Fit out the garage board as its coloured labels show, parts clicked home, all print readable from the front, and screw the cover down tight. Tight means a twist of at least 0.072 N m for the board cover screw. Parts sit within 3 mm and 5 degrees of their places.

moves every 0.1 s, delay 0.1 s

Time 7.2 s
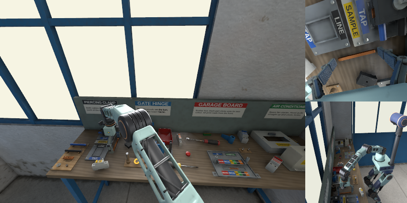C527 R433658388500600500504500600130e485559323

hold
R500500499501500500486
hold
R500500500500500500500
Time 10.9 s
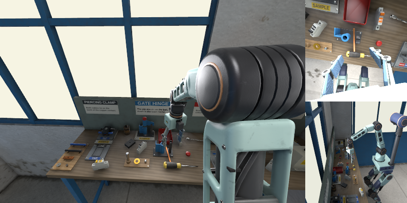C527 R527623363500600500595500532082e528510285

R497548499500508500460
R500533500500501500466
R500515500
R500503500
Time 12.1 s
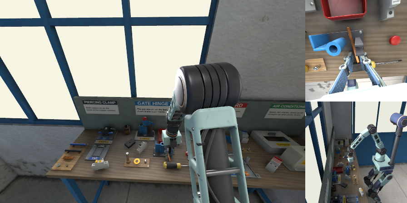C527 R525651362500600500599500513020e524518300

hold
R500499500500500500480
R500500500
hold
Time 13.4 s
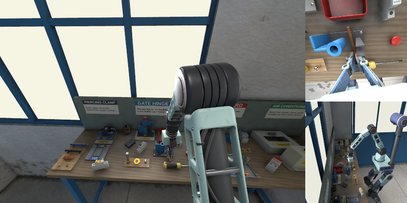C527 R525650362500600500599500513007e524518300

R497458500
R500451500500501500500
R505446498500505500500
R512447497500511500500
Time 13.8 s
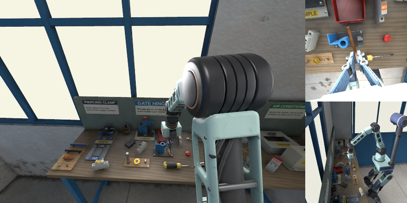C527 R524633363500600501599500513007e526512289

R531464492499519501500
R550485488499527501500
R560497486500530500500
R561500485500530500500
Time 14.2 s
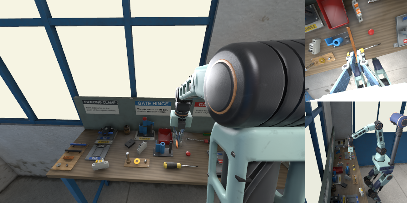C528 R540617359499600501598501479007e532509278

R560500486500530500500
R562500486499531499500
R561500486499531499500
R561500486500530499500
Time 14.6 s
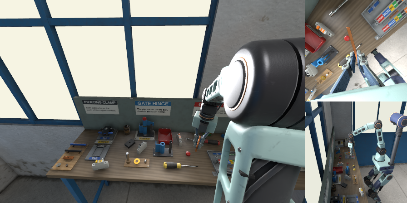C527 R564617353499600500582501443007e535509279

R560501486500530499500
R559503486500530499500
R558511486500529499500e511510526
R556520487500530499500
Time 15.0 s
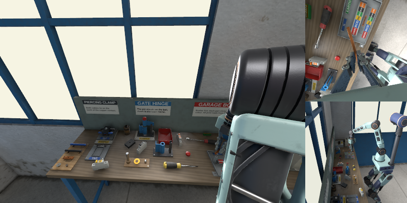C527 R590618347499600500548501412007e540511284

R544535491500530499500
R531547493500529499500
R517551496500520499500
R505546499500510499500
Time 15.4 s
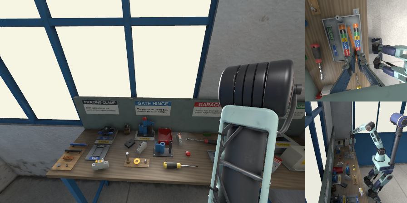C528 R611635342499600500501500400007e548520302

R499529500
R498512501
hold
hold
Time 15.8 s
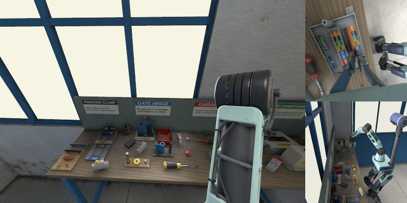C528 R611645342500600500496500400007e550523306

hold
R500515499
R501528498500500499500
R502522499
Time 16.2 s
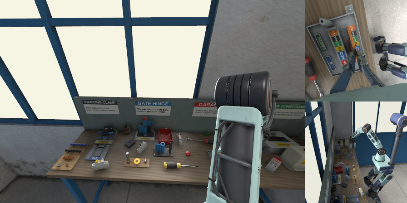C528 R611652341500600500496500400007e552525309

R501506500500500499510
R500500500500500500508
hold
hold
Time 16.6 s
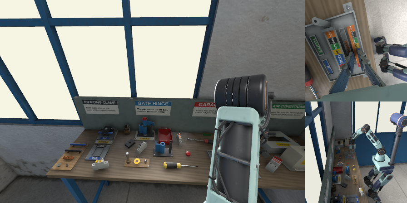C527 R612653342500600500496500400015e552526310

hold
hold
R499480500
R499461500501498500540
R500460499505489499540
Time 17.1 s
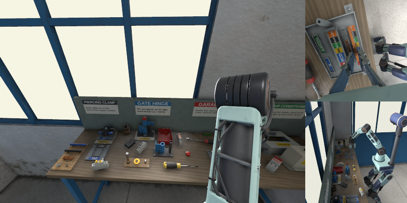C528 R612645342501600501498501400016e550522305

R501472499508478499540
R503482497511470497540
R504489496514466495540
R505493494514466493540
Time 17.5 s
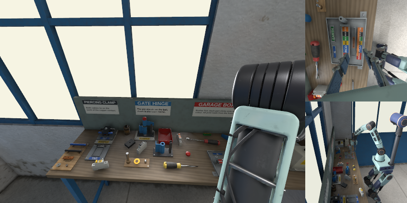C527 R613636341502599517537515409064e551514291

R507495493514465491540
R507498492514466490540
R507499492514467488538
R507501492513469486500
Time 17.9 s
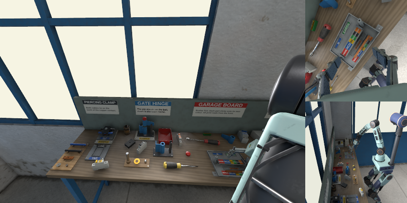C527 R615635338502593536575523438113e555512281

R506502493513470485500
R505505494513471484500
R504508496513471481500e523504481
R503518497510478484500e531508482
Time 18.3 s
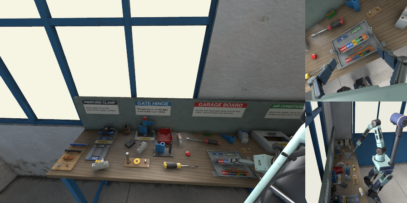C528 R618637335502582557599507486130e563512272

R502530498505489492500e534513493
R500530500e528513501
R500516500500499499500
hold
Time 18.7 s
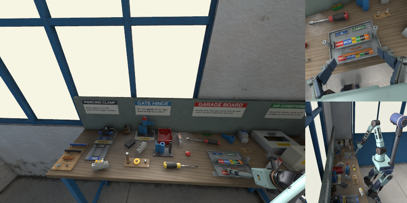C527 R618647334502579561600500497130e574517270

hold
R500500500
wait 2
R501505504
R501512510
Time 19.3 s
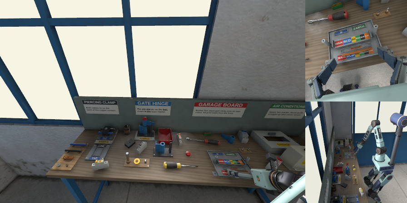C527 R618647334502579561600500496130e575517271

R501516514
R501516513
R501513510
R501510508
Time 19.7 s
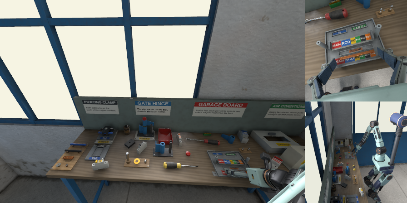C527 R618653339502579561600500497130e580521274

R500506504500501500500
hold
hold
hold
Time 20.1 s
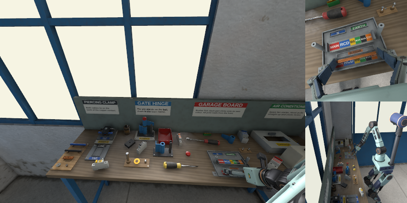C527 R619656341503579561600500496130e582522275

R500500500500500500486
hold
hold
R501501501500500500500
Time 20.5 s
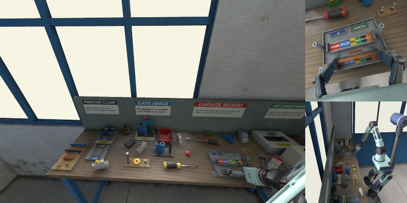C527 R619656341502579561600500496120e582522275

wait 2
R500499500
R500487500
R500473501499500500500
R499465500493500500500
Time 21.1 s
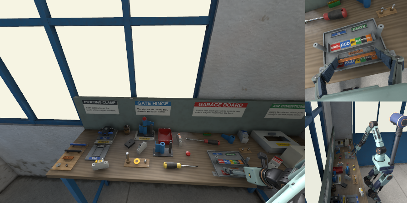C528 R618652341502579561600500496119e577519274

R499465500487500501500
R500477501480500501500
R500492501476500501500
R501499502474500501500
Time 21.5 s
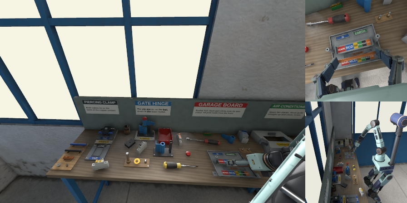C527 R618640342501591542600501496119e564514281

R501501502468500501500
R501503501462500501500
R502504500459500500500e497538569
R501505499461500500500e500547568
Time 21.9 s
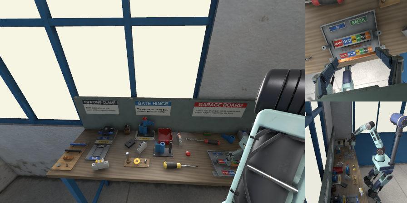C527 R618641342499600501600501496119e562520297

R500516499472500500500
R500530499485499500500
R500526499
R500512500
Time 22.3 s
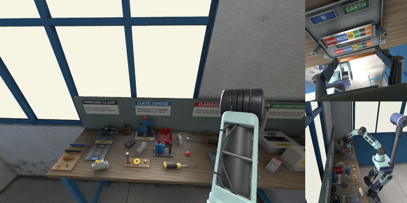C528 R618650341498591459600500496119e563540320

R499503500
hold
hold
hold
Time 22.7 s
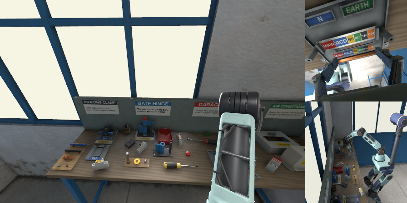C527 R618651342499592460600500497119e563540320

R501510500499501501500
R501520500
R501516500
R500504500501500500510
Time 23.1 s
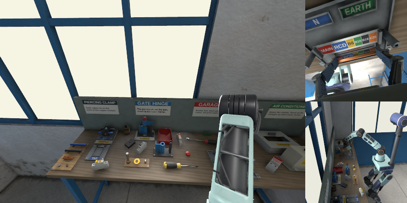C528 R618657342497591459600501496119e565543321

hold
hold
R500500500
hold
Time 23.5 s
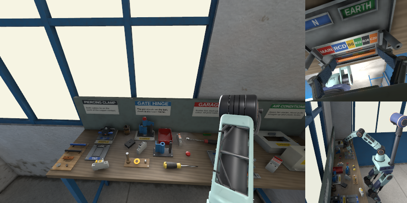C527 R618657342497591460600501496130e565543322

hold
R500480509
R501464516
R501471512
R500491504
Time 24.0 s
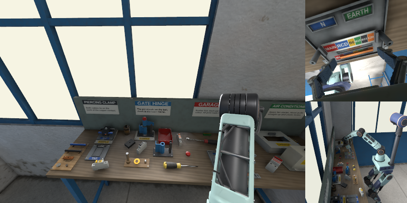C527 R619649345497592460600501496130e564541321

hold
hold
R500487500505500500500
R500475498511500499500
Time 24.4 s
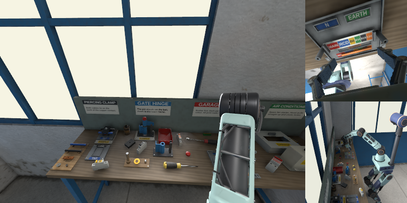C528 R618646346497592460600501496130e564538318

R498477489521499498500
R497490482527499498500
R498506485523500499500
R499519494515500500500
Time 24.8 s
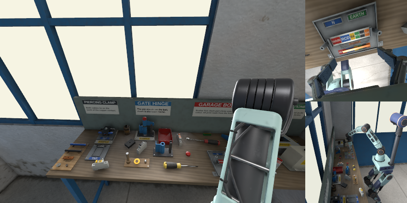C527 R618639342500600491600499497130e560521299

R500518499506500500500
R500508499
R500502499
hold
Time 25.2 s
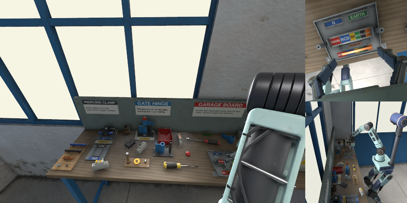C527 R618645340500600500600500497130e562521298

hold
hold
R501514501
R502528501
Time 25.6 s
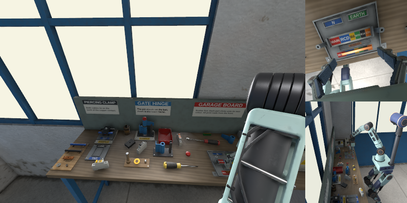C527 R618647341500600500600500497130e563522299

R501530500
R500521500
R499510500501499500500
R500503500
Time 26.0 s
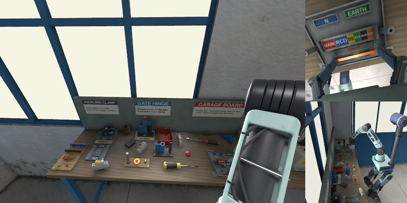C527 R618656341500600500600500497130e566526303

hold
R500500500
R500500500500500500487
hold
hold
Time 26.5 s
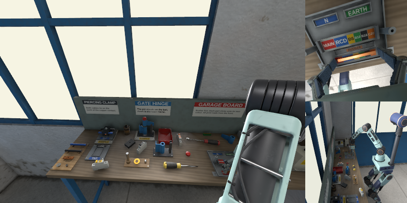C527 R618657341500600500600500497124e566526302

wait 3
R500500500500500500496
hold
hold
R500492502
R500485506
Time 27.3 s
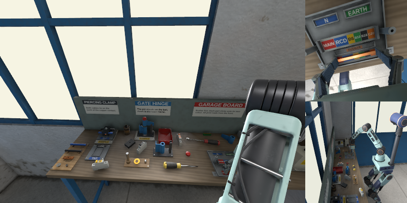C527 R618656341500600500600500497119e566525302

R500492511500501500500
R500503515
R501507513
R501503506
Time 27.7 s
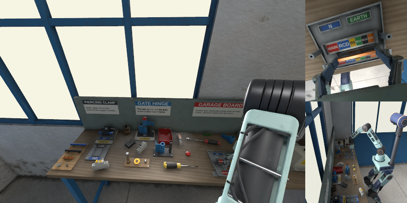C527 R618654345500600500600500497119e565526304

R500500502
R500500500
hold
hold
hold
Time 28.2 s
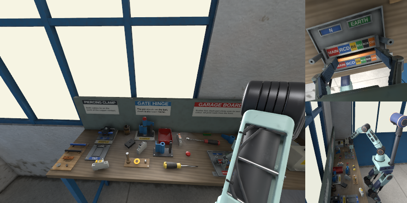C527 R619655346500600500600500497119e566527305

hold
hold
R500503500
R500505500
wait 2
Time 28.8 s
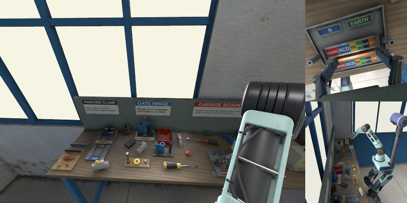C528 R619656346500600500600500497119e566528305

hold
R500500500500500500510
R500500500500500500509
hold
hold
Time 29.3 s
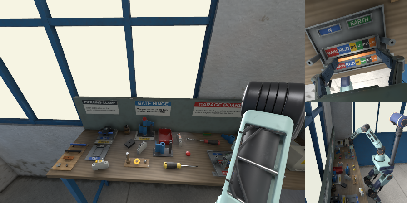C527 R619656346500600500600500497129e566528305

hold
hold
hold
hold
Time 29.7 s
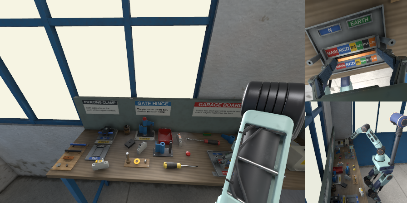C527 R619656346500600500600500497128e566528305

R499477500
R498454500
R492440500500499500500
R484441500500498500500
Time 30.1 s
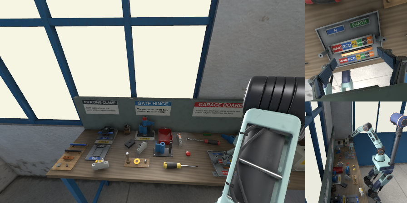C527 R617640347500600501600500497128e560521298

R468450500
R452461500499498501460
R440476500499498501460
R436488500500498500460
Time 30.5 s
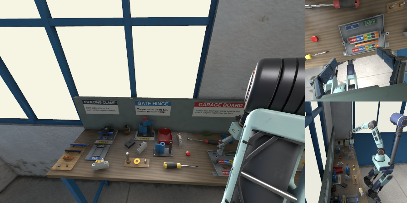C527 R598623347500600501600500500118e548512286

R434496500500498500460
R434499500499497501460
R435501500499497501464
R436501500499498501500
